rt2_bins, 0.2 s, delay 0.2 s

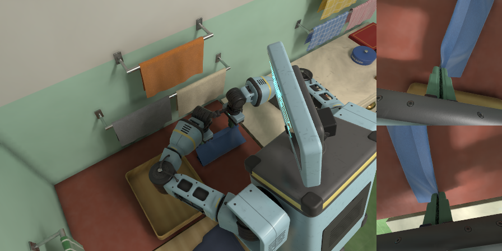R 463 -92 99, 0 0 -100, 99 -10 0, 2. L 481 83 100, -1 0 -100, -100 9 1, 2. Base. Camera -16 511 1220, 45 -32 -83, -61 -79 -3

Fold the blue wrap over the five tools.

0 134 127 115 128 128 128 243 133 128 115 128 128 128 242 128 128 128
